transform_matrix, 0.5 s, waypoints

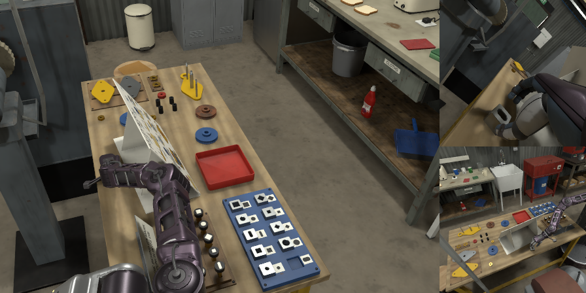R 572 -606 872, 24 -29 -93, 60 -70 37, 45, tips 14 10 105, 20 68 105, 5 67 106, -8 34 55, -18 33 50. Base. Camera -144 192 1843, 27 -71 -65, -93 -37 1
matrix: 0.760 0.604 0.242 0.572 0.650 -0.704 -0.285 -0.606 -0.002 0.374 -0.927 0.872; gripper: 0.045; thumb: 0.014 0.010 0.105; index: 0.020 0.068 0.105; middle: 0.005 0.067 0.106; ring: -0.008 0.034 0.055; little: -0.018 0.033 0.050
base: 0.000 0.000 0.000

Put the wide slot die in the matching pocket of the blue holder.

matrix: 0.757 0.608 0.241 0.571 0.654 -0.701 -0.285 -0.606 -0.004 0.373 -0.928 0.872; gripper: 0.079; thumb: 0.031 -0.012 0.102; index: 0.017 0.077 0.106; middle: 0.004 0.087 0.106; little: -0.017 0.032 0.050
base: 0.000 0.000 0.001
